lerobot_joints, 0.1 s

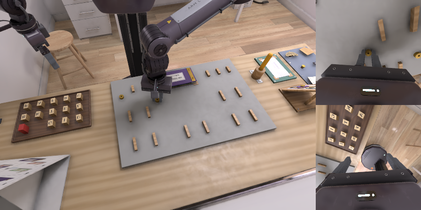R joints 149 66 -141 134 -80 19 -161, 350 -285 183, 0 0 -100, -76 -65 0, 110. L joints 95 31 -113 102 -69 0 149, 453 121 31, 0 0 -100, -18 -98 0, 19. Torso joints 699. Base. Camera 871 122 629, -54 0 -84, 3 100 -2
{"right_j1.pos": 149.2, "right_j2.pos": 66.2, "right_j3.pos": -140.7, "right_j4.pos": 133.5, "right_j5.pos": -80.0, "right_j6.pos": 18.7, "right_j7.pos": -161.2, "right_grip.pos": 100, "left_j1.pos": 95.4, "left_j2.pos": 31.2, "left_j3.pos": -113.0, "left_j4.pos": 101.7, "left_j5.pos": -69.3, "left_j6.pos": 0.4, "left_j7.pos": 149.2, "left_grip.pos": 17, "t1.pos": 698.7, "forward.pos": 0.0, "left.pos": 0.0, "turn_left.pos": 0.0}

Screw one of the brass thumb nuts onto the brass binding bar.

{"right_j1.pos": 149.1, "right_j2.pos": 66.2, "right_j3.pos": -140.7, "right_j4.pos": 133.5, "right_j5.pos": -80.0, "right_j6.pos": 18.7, "right_j7.pos": -161.2, "right_grip.pos": 100, "left_j1.pos": 95.4, "left_j2.pos": 31.5, "left_j3.pos": -113.0, "left_j4.pos": 102.0, "left_j5.pos": -69.0, "left_j6.pos": 0.1, "left_j7.pos": 149.1, "left_grip.pos": 12, "t1.pos": 698.8, "forward.pos": -0.1, "left.pos": 0.1, "turn_left.pos": 0.0}
